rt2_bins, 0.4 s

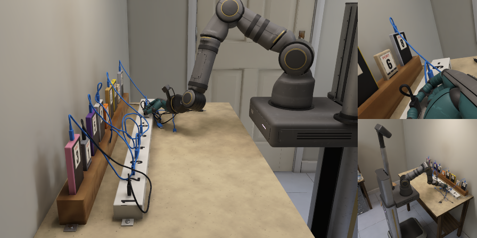R 563 -100 869, 89 1 -45, 2 -100 2, 5, tips 15 26 91, 15 50 92, 6 37 55. Base. Camera 473 1068 1243, -3 -94 -33, -100 3 1

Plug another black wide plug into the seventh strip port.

0 128 128 125 119 130 131 255 128 128 128 128 128 128 128 129 127 128 128 128
